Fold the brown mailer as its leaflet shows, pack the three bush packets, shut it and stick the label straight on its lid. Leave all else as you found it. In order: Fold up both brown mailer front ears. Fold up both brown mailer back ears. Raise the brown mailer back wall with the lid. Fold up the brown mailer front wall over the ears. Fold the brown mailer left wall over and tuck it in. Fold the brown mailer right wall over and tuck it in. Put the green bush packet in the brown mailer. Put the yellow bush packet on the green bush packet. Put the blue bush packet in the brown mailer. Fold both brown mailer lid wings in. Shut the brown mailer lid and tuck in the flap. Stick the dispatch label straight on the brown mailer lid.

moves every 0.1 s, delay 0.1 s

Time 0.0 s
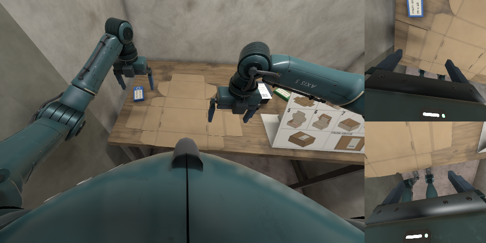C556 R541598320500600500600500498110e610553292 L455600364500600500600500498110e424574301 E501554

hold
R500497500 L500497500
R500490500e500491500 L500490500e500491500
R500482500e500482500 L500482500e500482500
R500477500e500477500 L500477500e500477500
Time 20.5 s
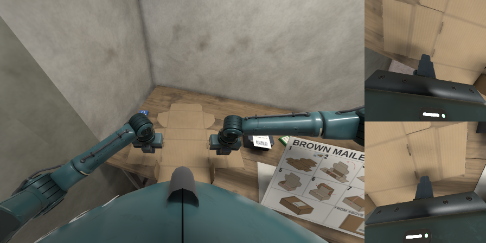C549 R544641330500599512600500498000e606555295 L468641332500599512600500498000e413598273 E500548

R520508544497500500500 L482508544498500500500
R519509543497499500500 L482509543498500500500
R519511542498499500500 L482510543497500500500
R519514540498500500500 L483513542497499500500
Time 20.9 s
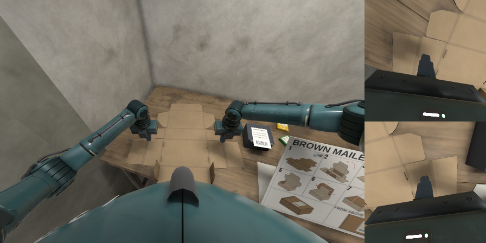C549 R552645349500600507600500499000e602556298 L460644351501600507600500498000e417593282 E500548

R516520537498500500500 L486520538498499500500
R513526532497500500500 L489525532498500501500
R508520520 L494519520
L498508508
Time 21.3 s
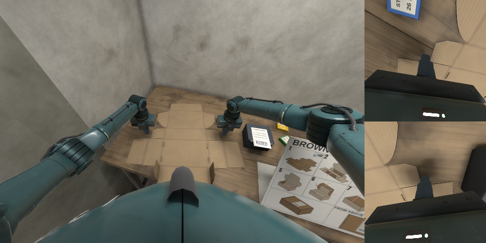C549 R558654364500600503600500499000e590564302 L454653366500600503600500499000e428586293 E500548

hold
hold
R500507500500501500500 L500507501500501500500
R501513500 L501513503
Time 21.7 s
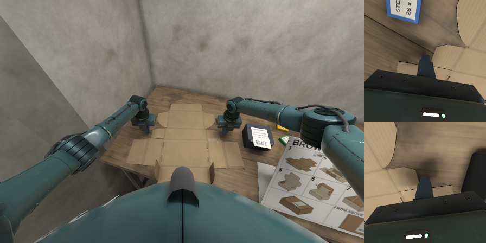C549 R558654365500600503600500499000e588565303 L454654367500600504600500499000e431585294 E500548

R499513499500501500500 L503512502500501500500
R497509499 L504508500
R492506500 L507505500
R487506500 L512505500
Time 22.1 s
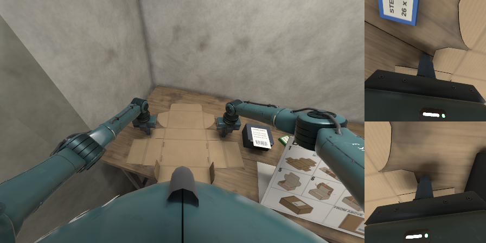C549 R558658366501600504600499497000e585568303 L454658368499600504600501497000e434585296 E500548

R485506500 L514505499
R488505500 L511504499
R491499500 L508498499
R492492500e504492502 L507491500
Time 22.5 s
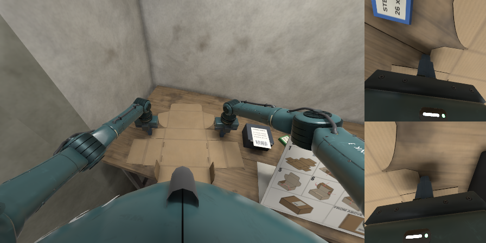C549 R555658365501600503600499497000e584568304 L457658368499600503600501498000e436585296 E500548

R491483500e507486503 L509482500
R489477500 L510478499
R496488500 L503488499
R506503500 L493503500
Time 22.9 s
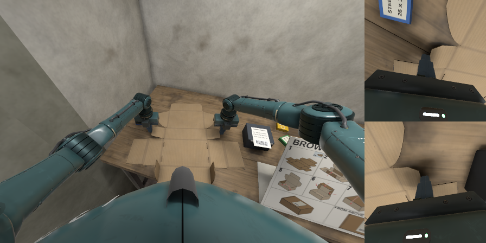C549 R554651365501600503600499497000e586563304 L458650368499600504600501498000e434584296 E500548

R510518499 L490518500
R507524499 L493524500
R498518499 L502517500
R492505501 L508505500
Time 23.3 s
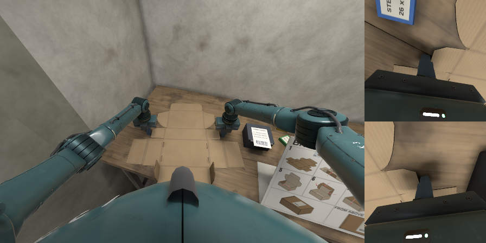C549 R557658365500600503600500497000e585567303 L455657368500600503600500497000e434585296 E500548

R490499501500500502500 L511499500500500497500
R488493501500500505500 L509493500500500495500
R488484501501500508500 L508483500500500493500
R486477501501499510500 L512477500500501491500
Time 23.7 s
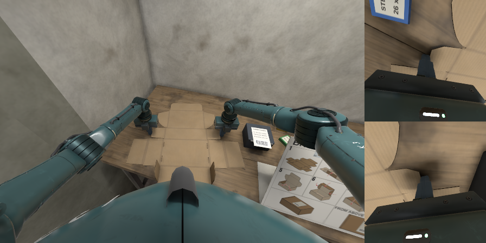C549 R555656365497600503600503497000e585567303 L458656367503600503600497498000e435585295 E500548

R483477501501499512500 L517477500500501488500
R480480501501499513500 L519481500500500487500e492499498
R477483501501499513500 L522484500500500487500e495499499
R476488501500499513500 L523488500499501488500
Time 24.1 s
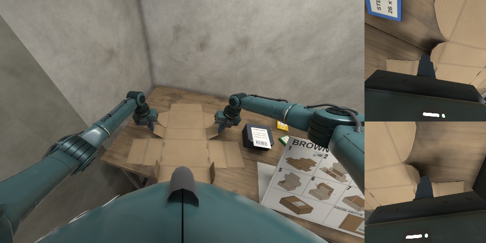C549 R550647366481598504598519498000e592564302 L463646368519598503598481497000e430585294 E500548

R478492501500500511500 L522492500499501489500
R479494501501500510500 L522494499500500490500
R477500501501499508500e493504502 L523500498500500492500
R474506501500499505500 L526507499500500494500
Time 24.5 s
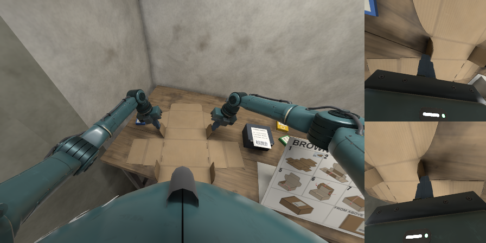C549 R540644365466594504594534499000e592565301 L473643367534594503594466497000e431586294 E500548

R472512501500500501500 L528513499500500499500
R472517501500501497500 L528517499500500503500
R476521500499500494500 L524520499500500507500
R482523500499500492500 L518522499500500508500
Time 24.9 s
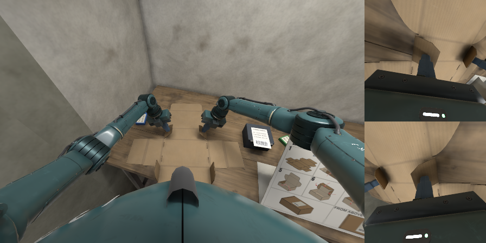C549 R528650366467594504594534499000e584568303 L484649367534594502594466496000e439586295 E500548

R489519500500500494500 L511518500501500506500
R495513500501500496500 L505513500501500504500
R498507500 L501507500
R499503500499500499500 L501502499500501500500
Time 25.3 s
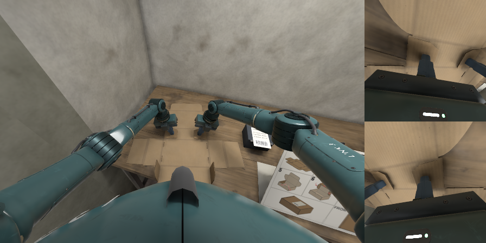C549 R524656366474597505597526499000e573571305 L488655367526597503597475496000e448584297 E500548

R499490501498500495500 L501492498500506500500
R499474502498500491500 L501479496501511500500
R499462503498500489500e497472511 L500471495503513500500
R500462502498500488540e493471511 L500471492503514500500
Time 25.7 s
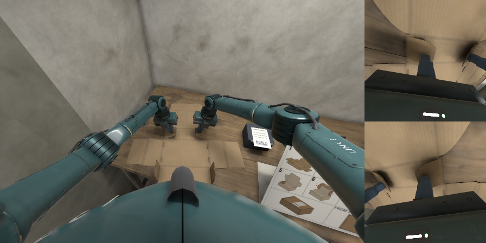C549 R524649366484599502599516498000e572568306 L489649366526597502596475485000e446585296 E500548

R500471502498496490540 L501474488502514501500
R503481502499491493540 L503477484502514501500
R505490502500486497540 L505484478502514500500
R505496502500482499540 L507491474502515500540
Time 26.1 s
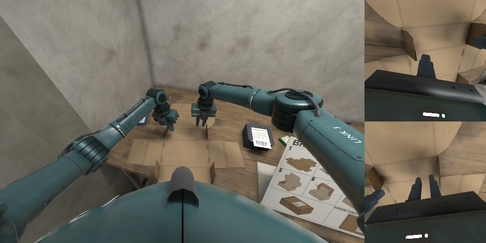C549 R525637367497600500600503507024e569558310 L490639360525597501591477464000e439587295 E500548

R505500502500481499540 L511498473504520500540
R505501502500481500536 L515503473507526499540
R506500503501481500500 L517505473508529498540
R506500503501481500500 L518506474508529498540e491506493
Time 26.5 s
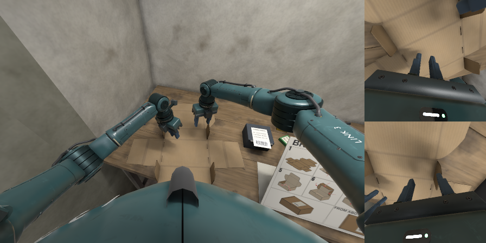C549 R527637368497600499594503535060e569558310 L495638348525597500574481435025e434591290 E500548

R505500502501481500500 L518509476508529498540
R505500502500481499500 L518513478508529498540
R505500502500481499500e497497501 L517518482508528498532
R505500502500481500500 L517522487508528498500
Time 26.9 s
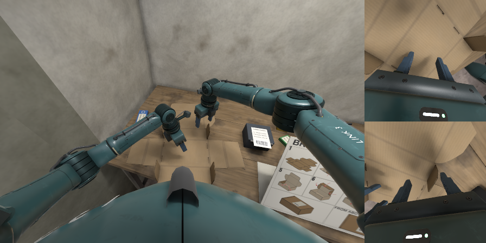C549 R529637369498600499580502560074e570558310 L503643338528596501539490408061e431593287 E500548

R505500503501481500500 L516526491507529498500
R506501502501481500500 L515526494507527498500
R506500502501481499500 L509523497505517498500
R505500502501481499500 L503519499
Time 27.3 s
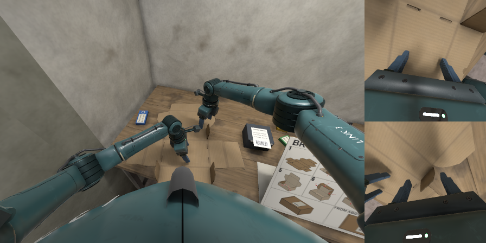C549 R532637370499600500559501580074e570558310 L509654334530595499500499400080e435595286 E500548

R505500502500481500500 L500514500
R505500502500482500500 L499511499
R504501502500489500500 L499512499
hold
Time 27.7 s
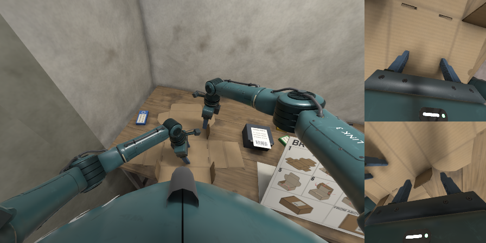C549 R534637371500600500536500593074e570559310 L510657335532595500497501400079e436596286 E500548

hold
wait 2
R500501502
R500501503
hold
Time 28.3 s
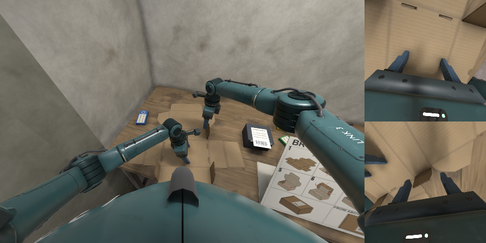C549 R534637372500600500535500594074e570559310 L510657335531595500497500400079e436596287 E500548

hold
hold
R498516500
R496531500
R496537499
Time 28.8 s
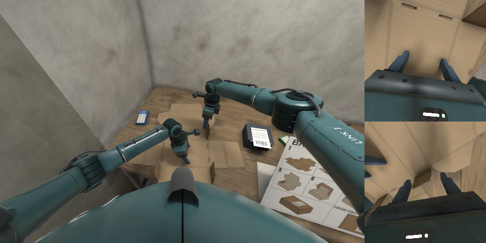C549 R534639372500600500535500594074e569560310 L510657335531595500497500400079e436596287 E500548

R499533497
R500521494
R500506491e515497501
R500493489
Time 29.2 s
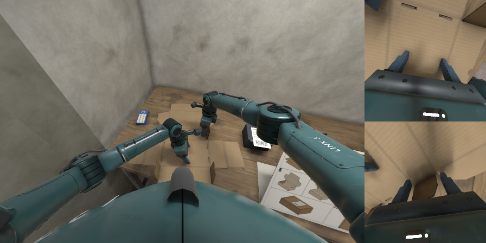C549 R532652370500600500535500594074e563568308 L510657335531595500497500400079e436596286 E500548

R500486489
R499483488
R499484486
R499486484
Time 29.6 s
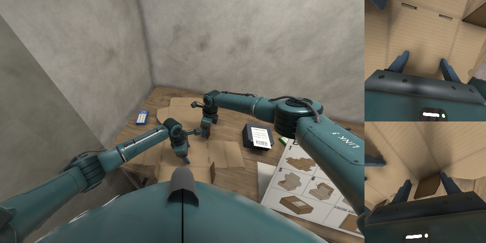C549 R532647365500600501535499594075e573562309 L510656335531595500497500400079e436596286 E500548

R499488482
R499490481
R499492480
R499495478
